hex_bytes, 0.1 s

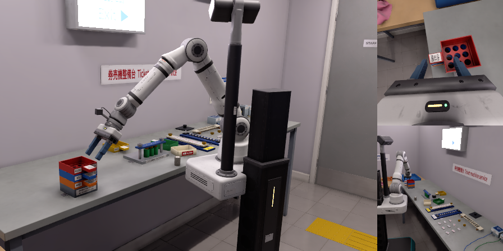R -351 416 1248, -47 75 -46, -70 0 72, 66. Base. Camera 576, 1 22 97, 100 -4 0

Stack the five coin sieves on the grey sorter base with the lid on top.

7728F37577257FE90E530800800800
